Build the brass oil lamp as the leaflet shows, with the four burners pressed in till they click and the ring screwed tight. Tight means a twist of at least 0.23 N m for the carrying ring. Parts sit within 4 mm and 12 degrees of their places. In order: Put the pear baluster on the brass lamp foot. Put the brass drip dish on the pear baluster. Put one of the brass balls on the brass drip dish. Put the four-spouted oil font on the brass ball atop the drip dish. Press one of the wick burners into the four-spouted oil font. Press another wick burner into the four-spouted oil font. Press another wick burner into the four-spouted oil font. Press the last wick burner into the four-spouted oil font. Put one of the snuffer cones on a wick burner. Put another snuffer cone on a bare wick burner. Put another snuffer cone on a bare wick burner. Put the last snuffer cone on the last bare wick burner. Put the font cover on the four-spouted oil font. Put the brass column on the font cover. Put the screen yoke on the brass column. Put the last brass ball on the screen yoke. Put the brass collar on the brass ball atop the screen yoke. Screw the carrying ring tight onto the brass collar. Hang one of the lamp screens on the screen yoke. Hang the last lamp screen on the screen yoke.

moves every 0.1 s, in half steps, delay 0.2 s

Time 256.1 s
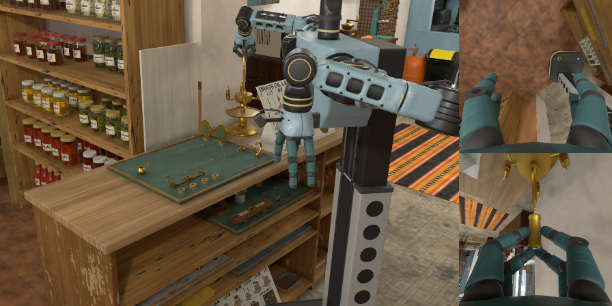C522 R517594791503574567400499506014t518484630i519515631m481505628r481494628e584561721 L532603487500600500485500599112t519566631i519434631m481434631r481566631e605569481

R498498496
hold
hold
hold
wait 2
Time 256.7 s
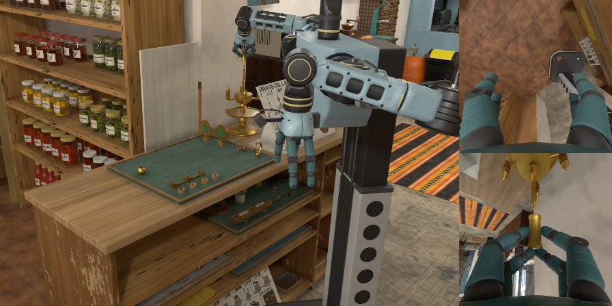C522 R517594790503574567400499506014t518484630i519515631m481505628r481494628e584561721 L532603487500600500485500599112t519566631i519434631m481434631r481566631e605569481

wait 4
R502506500
R504512500
R504514498
R502514498
R502512498
R500514498
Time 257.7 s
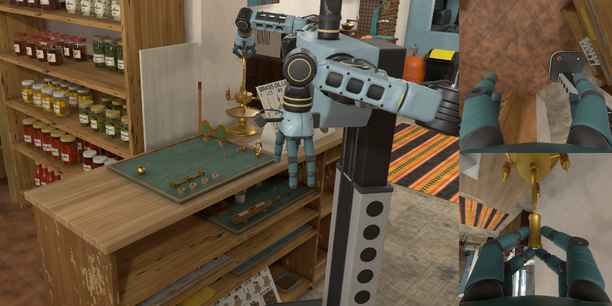C522 R517596791503574567400499506014t518484630i519515631m481505628r481494628e584561721 L532603487500600500485500599112t519566631i519434631m481434631r481566631e605569481

R500522498
R500528498
R500536500
R502542500
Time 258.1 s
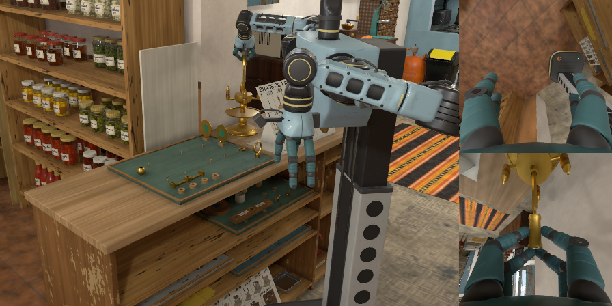C522 R517599790503574567400499506014t518484630i519515631m481505628r481494628e584561721 L532603487500600500485500599112t519566631i519434631m481434631r481566631e605569481

R502560498e498514502
R502578498e498516502
R500594498e494520504
R500596498
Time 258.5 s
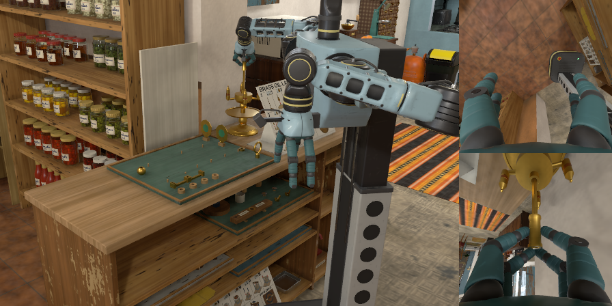C522 R517605791503574567400499506014t518484630i519515631m481505628r481494628e584562721 L532603487500600500485500599112t519566631i519434631m481434631r481566631e605569481

R500584498
R502564498
R502544496498500500500
R502528496
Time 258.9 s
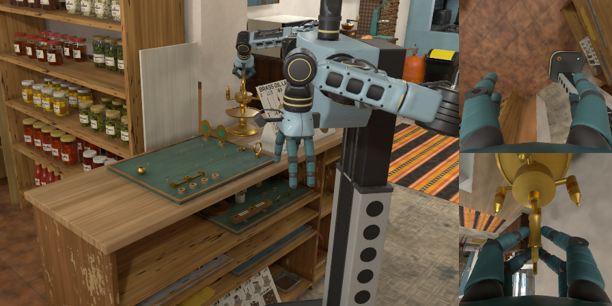C522 R517620791503574567400499506014t518484630i519515631m481505628r481494628e583565721 L532603487500600500485500599112t519566631i519434631m481434631r481566631e605569481

R500516498
hold
hold
hold
